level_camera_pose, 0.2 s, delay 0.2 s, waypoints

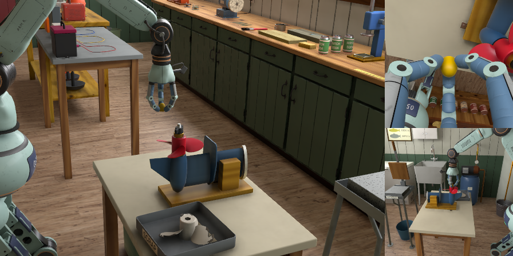R -88 517 1516, 1 100 1, 13 1 -99, 17, tips 0 -17 147, 14 9 147, -13 8 146. Base. Camera 796, 1 36 93, 100 -3 0
R478629629501600501513501401017t500500500i500500500m500500500 B500500500

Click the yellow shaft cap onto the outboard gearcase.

R488622609501600501513501401002t500508497i491493495m507496497
